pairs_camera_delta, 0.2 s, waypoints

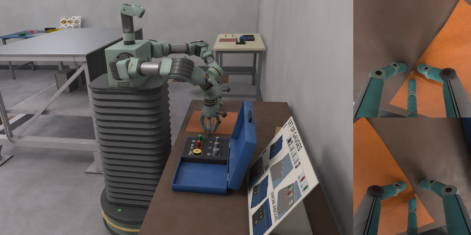R 177 69 1614, 4 91 42, -95 17 -27, 33, tips 0 -22 146, 22 13 146, -22 13 146. L 237 -50 1879, 4 92 39, 74 24 -63, 29, tips 0 21 146, 19 -11 147, -22 -13 146. Base. Camera 735, -4 -91 -40

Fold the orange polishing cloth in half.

R: position x=+0 y=+1 z=+3 rotation rx=-0.1 ry=-0.1 rz=+0.2 grip=-7 thumb thumb_x=+0 thumb_y=+4 thumb_z=+1 index index_x=-3 index_y=-2 index_z=+1 middle middle_x=+3 middle_y=-2 middle_z=+1 | L: position x=-1 y=+2 z=-2 rotation rx=+0.0 ry=+0.0 rz=+0.1 grip=-8 thumb thumb_x=+0 thumb_y=-4 thumb_z=+0 index index_x=-5 index_y=+3 index_z=+0 middle middle_x=+3 middle_y=+2 middle_z=+0
